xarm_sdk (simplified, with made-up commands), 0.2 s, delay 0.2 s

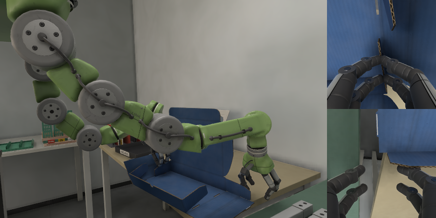R 701 -261 42, 27 16 -95, -19 98 11, 52, tips 18 -34 147, 18 34 147, -18 34 146, -18 -34 146. L 539 146 61, 10 1 -99, -5 100 0, 0, tips 18 4 146, 18 -6 147, -18 -2 146, -18 10 146. Base. Camera 58 -738 388, 49 87 -7, 87 -50 -4
right.set_servo_cartesian([701.3, -260.7, 42.0, 173.4, 17.3, -170.8])
right.set_gripper_position(353)
right.move_thumb(18.5, -34.4, 146.6)
right.move_index(18.4, 34.0, 146.8)
right.move_middle(-18.4, 34.5, 146.4)
right.move_ring(-18.4, -33.8, 146.5)
left.set_servo_cartesian([539.4, 145.5, 61.0, -180.0, 5.9, -177.1])
left.set_gripper_position(0)
left.move_thumb(18.4, 3.6, 146.4)
left.move_index(18.4, -6.3, 147.2)
left.move_middle(-18.4, -2.2, 145.9)
left.move_ring(-18.4, 9.7, 146.2)
base.move(0.0, 0.0, 0.0)

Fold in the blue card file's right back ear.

right.set_servo_cartesian([663.2, -271.2, 39.9, 173.1, 16.4, -174.1])
right.set_gripper_position(355)
right.move_thumb(18.5, -34.5, 146.6)
right.move_index(18.4, 34.7, 146.8)
right.move_middle(-18.4, 34.5, 146.6)
right.move_ring(-18.4, -34.3, 146.4)
left.set_servo_cartesian([539.3, 145.4, 56.1, -179.9, 5.7, -177.4])
left.move_thumb(18.4, -2.1, 143.2)
left.move_index(18.4, 5.0, 142.6)
left.move_middle(-18.4, 4.8, 142.9)
left.move_ring(-18.4, -0.4, 143.2)
